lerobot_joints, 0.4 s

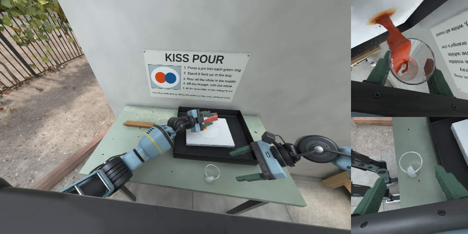R joints 111 74 -117 128 -61 40 121, 336 -195 156, 1 72 -70, 100 0 1, 82. L joints 54 1 -45 69 -118 27 -77, 607 -127 125, 53 -81 -23, 71 27 65, 53. Torso joints 492. Base. Head 6 44. Camera 129 9 580, 72 7 -69, 10 -99 0
{"right_j1.pos": 110.7, "right_j2.pos": 74.5, "right_j3.pos": -116.7, "right_j4.pos": 127.8, "right_j5.pos": -61.3, "right_j6.pos": 40.2, "right_j7.pos": 120.9, "right_grip.pos": 74, "left_j1.pos": 53.9, "left_j2.pos": 0.8, "left_j3.pos": -44.9, "left_j4.pos": 69.4, "left_j5.pos": -117.7, "left_j6.pos": 27.0, "left_j7.pos": -77.3, "left_grip.pos": 48, "t1.pos": 492.2, "forward.pos": 0.0, "left.pos": 0.0, "turn_left.pos": 0.0, "pan.pos": 6.0, "tilt.pos": 44.0}

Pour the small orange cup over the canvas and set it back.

{"right_j1.pos": 110.9, "right_j2.pos": 74.5, "right_j3.pos": -116.6, "right_j4.pos": 127.9, "right_j5.pos": -61.3, "right_j6.pos": 40.3, "right_j7.pos": 121.0, "right_grip.pos": 74, "left_j1.pos": 49.4, "left_j2.pos": -1.3, "left_j3.pos": -38.0, "left_j4.pos": 68.5, "left_j5.pos": -107.8, "left_j6.pos": 26.7, "left_j7.pos": -72.8, "left_grip.pos": 46, "t1.pos": 491.7, "forward.pos": -0.1, "left.pos": 0.1, "turn_left.pos": 0.0, "pan.pos": 6.1, "tilt.pos": 44.1}
